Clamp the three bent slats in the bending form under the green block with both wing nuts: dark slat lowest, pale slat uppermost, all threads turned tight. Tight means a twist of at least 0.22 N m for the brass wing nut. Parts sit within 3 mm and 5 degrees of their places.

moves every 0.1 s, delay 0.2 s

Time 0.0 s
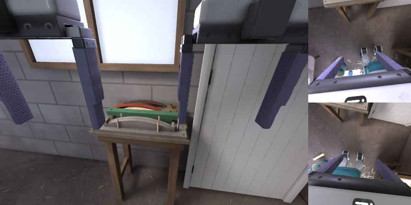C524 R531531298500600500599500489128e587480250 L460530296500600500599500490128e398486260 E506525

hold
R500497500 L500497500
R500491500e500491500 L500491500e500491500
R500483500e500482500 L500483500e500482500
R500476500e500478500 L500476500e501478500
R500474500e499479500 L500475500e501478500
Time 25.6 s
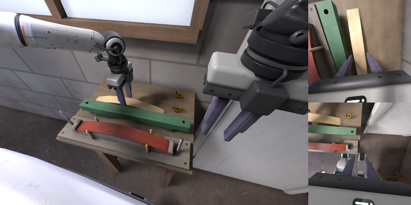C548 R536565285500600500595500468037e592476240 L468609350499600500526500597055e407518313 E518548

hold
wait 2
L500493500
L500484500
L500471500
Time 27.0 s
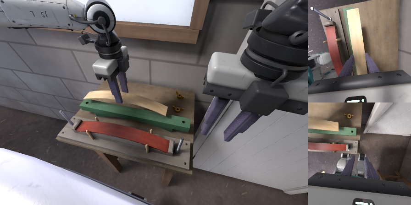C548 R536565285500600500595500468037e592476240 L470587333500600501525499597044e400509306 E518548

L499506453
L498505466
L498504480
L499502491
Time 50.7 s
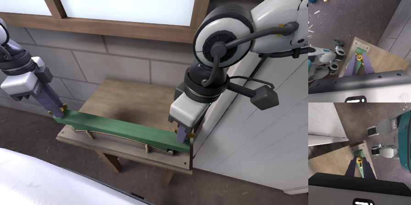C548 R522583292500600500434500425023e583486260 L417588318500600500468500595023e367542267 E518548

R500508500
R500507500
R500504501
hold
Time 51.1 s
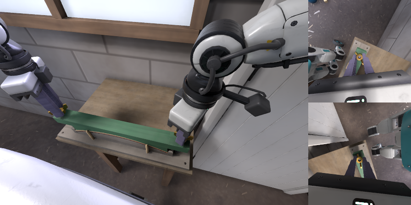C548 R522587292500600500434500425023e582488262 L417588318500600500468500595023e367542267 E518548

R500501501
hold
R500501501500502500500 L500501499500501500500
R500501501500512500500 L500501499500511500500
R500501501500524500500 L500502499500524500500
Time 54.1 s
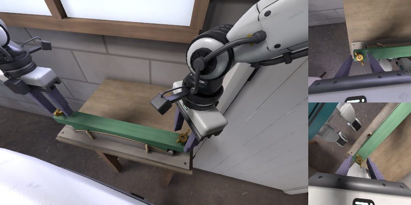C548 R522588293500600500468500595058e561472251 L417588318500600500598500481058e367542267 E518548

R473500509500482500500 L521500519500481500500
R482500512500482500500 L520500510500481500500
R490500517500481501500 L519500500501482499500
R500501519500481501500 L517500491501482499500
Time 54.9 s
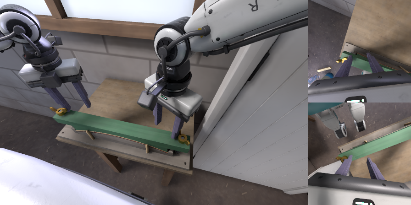C548 R510588301500600500428500570059e559481262 L431588324500600500596500527059e372532279 E518548

R517501489501481500500 L482500490499482499500
R513500481500482500500 L477501498499482500500
R507500473500482499500 L474501507500481501500
R500500469500481499500 L474500515500481501500e499508493
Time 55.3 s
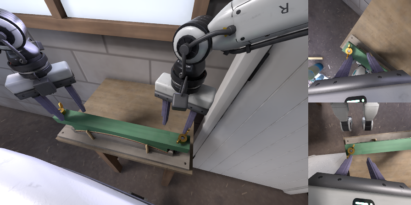C548 R518588303500600500410499544058e568482262 L428588316501600500583499556058e368537272 E518548

R493501468499481500500 L476500522500482500500e501504500
R486501472499482500500 L482500526500482500500
R482500479500482500500 L490501526500481501500
R480500488500482500500 L499501523500481501500
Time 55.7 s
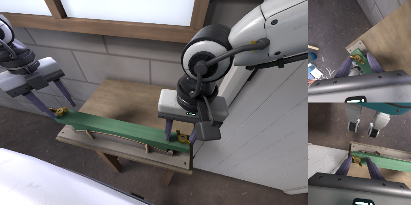C548 R519588290500600500401500517058e572480258 L417588322500600500564500577058e367541269 E518548

R480501498499482500500 L508500519501482500500
R482501508499482500500 L515500512501482500500
R486500516500482501500 L520500504501482500500
R494500520500482501500 L521500496500482500500
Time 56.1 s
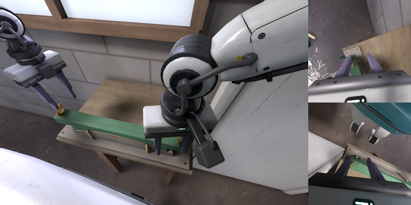C548 R511589285501600500401501489059e569481260 L416589331500600499539501592059e369535275 E518548

R501500522500481500500 L519500489500481500500
R508500518500481500500 L511500484500481500500
R516500511500482500500 L502500481500481499500
R522500503501482500500 L492500480500481499500
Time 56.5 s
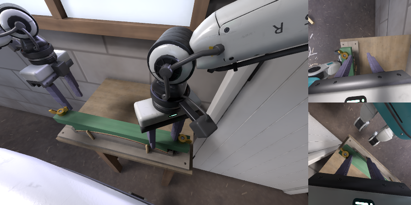C548 R508589292500600500408500462058e569487266 L424589330499600500512500599058e371532279 E518548

R526500494501481500500 L482500480500482500500
R526501485500481500500 L474501484500482500500
R524501478500482500500 L470501489499481500500e494523476
R519501474500482499500 L469500496499481500500e498519484
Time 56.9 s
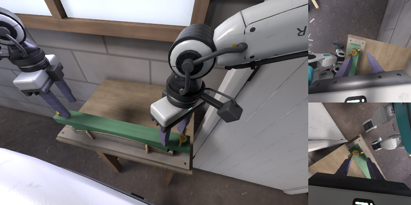C548 R516589294500600500422500437058e578490265 L421589322500600500484500599058e368538271 E518548

R512500473499482499500 L472500503500482501500e498509488
R502500476499482500500 L478500510500482501500e499498496
R493500481500482500500 L486501516500482501500
R485500487499482499500e489499505 L495500520500482500500
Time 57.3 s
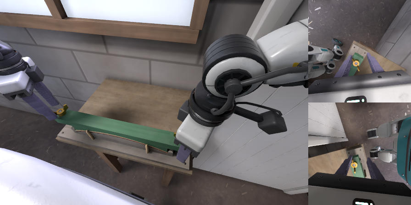C548 R524589284500600500442500418059e588490260 L409589320501600500457500590059e366546263 E518548

R480500495499481499500e483501510 L504500520500481500500
R479500503500481500500 L513500517500481500500
R480500510500482501500 L519500512501482500500
R487501515500482501500 L520501504501482500500
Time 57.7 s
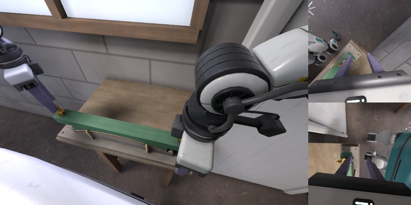C548 R519589278501600500467500405059e585489262 L406589328500600499434501575059e367541267 E518548

R496500519500481500500 L518501494500481500500
R507500520500481500500 L514500484500481500500
R516500520500482501500 L509500476500481500500
R525500516500482501500 L502500471500481500500
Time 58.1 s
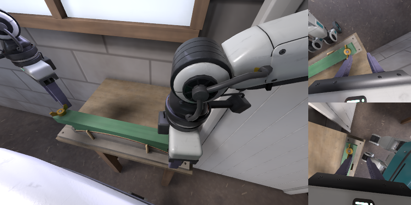C548 R514589284501600500495500400058e581494267 L414589329500600500415500553058e368537272 E518548

R530501511501481500500 L495500469500482499500
R532501504501481499500 L488500470500482499500
R530500497500482499500e525504486 L483501475499481500500
R524500490500482499500e521502486 L480501484499481500500e497506476
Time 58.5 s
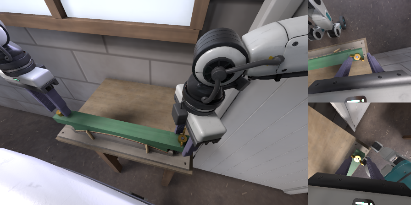C548 R523589290499600500523500403058e591499266 L415589318500600501404500527058e366543264 E518548

R515500485500482500500e516502488 L479500494499482500500e497496481
R506500482500482500500 L481500503499482501500e497490489
R496500481500481500500 L485500513500482501500e498487499
R488501483499481499500 L490500519500482500500
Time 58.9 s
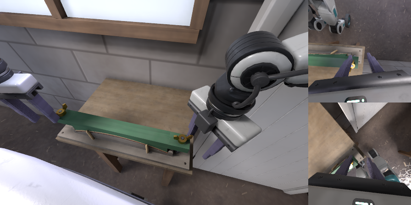C548 R533589287500600500549500413059e601501260 L407589311501600500400501499059e365547253 E518548

R482501487499482499500 L497500522500481500500
R480500495500482500500 L505500520500481500500
R481500504500481501500 L513501514500482500500
R485500514499481501500 L520500506501482500500
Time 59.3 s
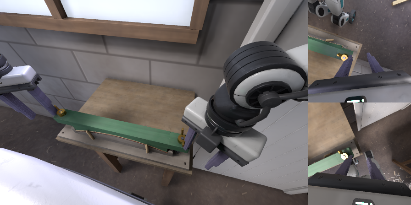C548 R530589281500600500569500428058e599501262 L402589316501600500403501475058e365542256 E518548

R490500522499482500500 L524500498501481500500
R497500528500482500500 L525500489500481500500
R505501531501481500500 L525500481500481500500
R504501523501486501500 L518501486500486500500
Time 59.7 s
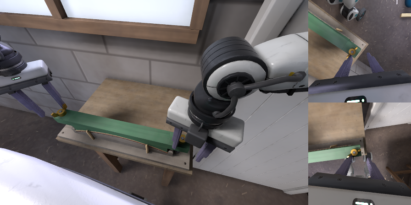C548 R523589285500600499588499453058e594504267 L410589320500600500416500446058e366539262 E518548

R496500506500494500500e495500503 L508501501
R491500496e492494502 L500500510499498500500
R494500496501500500500
hold
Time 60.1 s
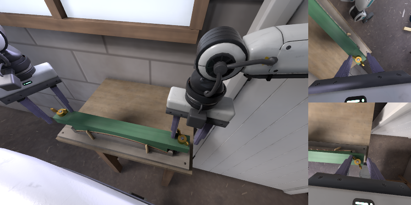C548 R523589294500600499596500471058e592507269 L417589316500600501428500430058e366539264 E518548

R500500499500500500500
R500500500
hold
hold
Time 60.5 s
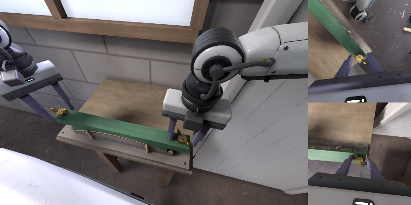C548 R522589293500600500596500471058e591506270 L417589318500600500429500430058e366538265 E518548

hold
R500500500500500500460 L500500500500500500460
R500500500500500500460 L500500500500500500460
R500500500500500500460 L500500500500500500460
hold
R500500500500500500460
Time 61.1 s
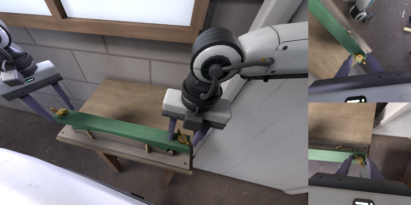C548 R522589293500600500596500471058e591506270 L417589318500600500429500430058e366538265 E518548

R500500500500500500467 L500500500500500500461
hold
hold
R500500500500506500500 L500500500500506500500
R500500500500516500500 L500500500500517500500
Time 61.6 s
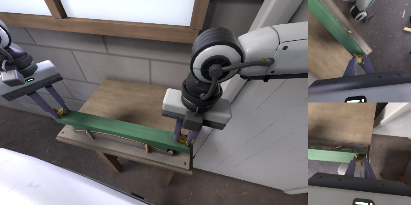C548 R522589293500600500596500471025e591506270 L417589318500600500429500430025e366538265 E518548

R500500500500529500500 L500500500500530500500
R500500500500542500500 L500500500500542500500
R500500500500550500500e495486496 L500500500500549500500
R500500500500552500500 L500500500500552500500e501503499
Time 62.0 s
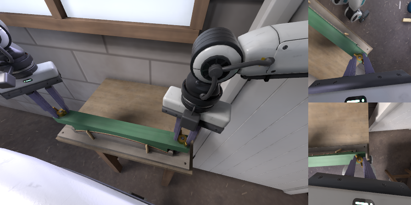C548 R522589293500600500590500456025e591505269 L417589318500600500418500443025e366538265 E518548

R500500500500552500500 L500500500500552500500
R500500500500552500500 L500500500500552500500
R500500500500552500500e492484494 L500500500500552500500
R500500500500552500500 L500500500500552500500
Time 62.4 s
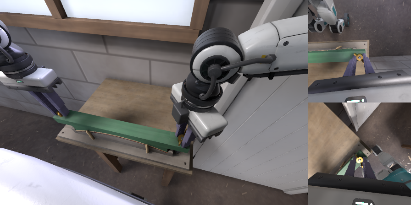C548 R522589293500600500527500404025e589499267 L417589318500600500403500523025e366538265 E518548

R500500500500552500500 L500500500500552500500
R500500500500552500500e489483493 L500500500500552500500
R500500501500546500500 L500500500500547500500
R500500501500536500500 L500500500500536500500
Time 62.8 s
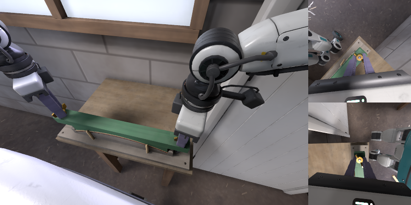C548 R522589293500600500451500413025e585493265 L417589318500600500447500585025e366538265 E518548

R500500501500523500500 L500500500500523500500e501503500
R500500501500511500500
hold
hold
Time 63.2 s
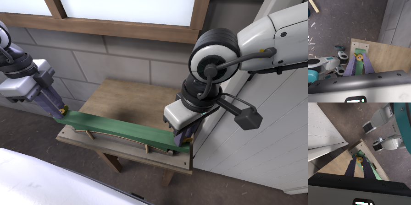C548 R522590293500600500415500447025e582488263 L417589318500600500493500600025e366538265 E518548

R500500501500503500540 L500500499500505500540
R500500501500503500540 L500500499500505500540
R500500501500502500540 L500500499500504500540
R500500500500502500537 L500500500500504500540
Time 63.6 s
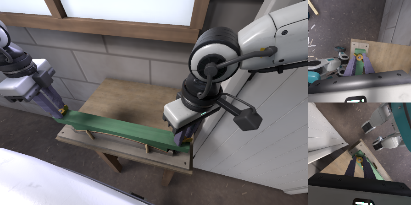C548 R522589293500600500413500451025e582488262 L417589318500600500497500600025e366538265 E518548

L500500500500503500533
hold
hold
hold
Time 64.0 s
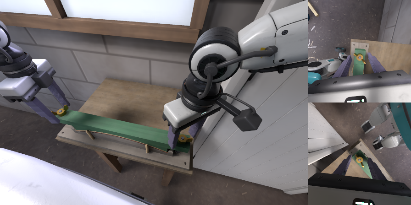C548 R522589293500600500412500453066e582488262 L417589318500600500500500600065e366538265 E518548

R500497500 L500497500
R500490500 L500490500
R501478500 L499478501
R503465500 L498465501
R504466499 L497465501
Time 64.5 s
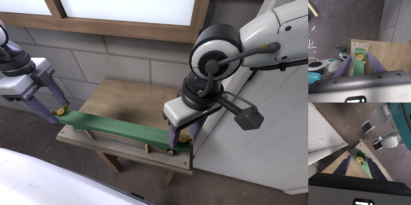C548 R522587293500600500412500453066e582487262 L417587318500600500501500600066e366538265 E518548

R503478499e503491491 L497479500
R503489499 L497490501
R503493499 L497493501
R503493499 L498492501
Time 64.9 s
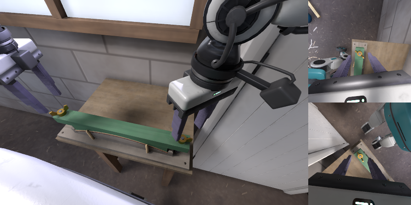C548 R523575292500600500412500453066e585483257 L416575318500600500501500600066e367537269 E518548

R503492500 L497492501
R502492500 L496492500
R502492499 L497492501
R503492499e502499497 L498492501e500493500
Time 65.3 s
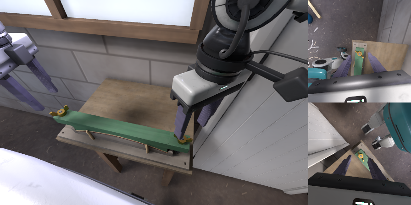C548 R524572292500600500412500453066e586483255 L415572319500600500501500600066e367536269 E518548

R503492500e502497495 L497492501e500490499
R503492500e501497495 L497492500e500489498
R503491499e502498496 L497490501e500489498
R503490499 L497489501e501489498
